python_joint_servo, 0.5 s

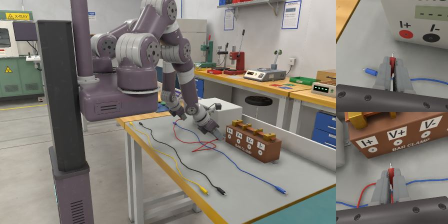R joints -29 42 84 32 -121 28 -28, 513 -42 68, 67 -9 -74, -13 -99 0, 11. L joints 6 65 30 87 -158 48 -26, 522 296 65, 63 34 -70, 14 -93 -33, 12. Torso joints 853. Base. Camera -217 -887 526, 45 84 -30, 88 -47 0
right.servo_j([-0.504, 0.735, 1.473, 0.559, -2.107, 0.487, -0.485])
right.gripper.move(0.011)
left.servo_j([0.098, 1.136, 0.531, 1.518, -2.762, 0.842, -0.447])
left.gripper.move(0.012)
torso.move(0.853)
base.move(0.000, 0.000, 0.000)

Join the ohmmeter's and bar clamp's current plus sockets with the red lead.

right.servo_j([-0.512, 0.864, 1.338, 0.550, -2.246, 0.440, -0.446])
right.gripper.move(0.000)
left.servo_j([0.133, 1.067, 0.763, 1.232, -2.881, 0.711, -0.537])
left.gripper.move(0.000)
torso.move(0.850)
